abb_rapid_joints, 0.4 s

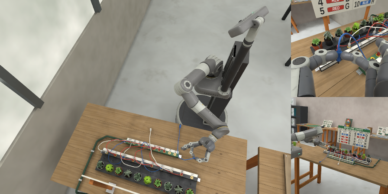R joints -56 73 64 110 67 -112 72, 66 710 179, 51 81 -31, 83 -55 -8, 5, tips 0 -16 158, 30 95 176, 0 12 160, -30 96 176. Torso joints 786. Base. Camera 185 1044 1547, 22 -45 -86, -95 -29 -9
MoveAbsJ [-56.4,72.7,64.5,110.0,67.0,-111.6,72.4], vmax, fine, tool0;
g_MoveTo 5.1;
Set_thumb [0.0,-16.0,158.2];
Set_index [30.3,94.7,175.7];
Set_middle [0.0,12.4,160.0];
Set_ring [-30.3,95.8,175.9];
Set_torso [786.4];
Set_base [0.0,0.0,0.0];

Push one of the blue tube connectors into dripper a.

MoveAbsJ [-70.7,84.0,55.2,84.9,56.6,-112.5,72.2], vmax, fine, tool0;
g_MoveTo 0.0;
Set_thumb [0.0,0.0,147.3];
Set_middle [0.0,-13.4,142.1];
Set_ring [-30.3,96.2,175.8];
Set_torso [787.4];
Set_base [0.1,0.0,0.0];
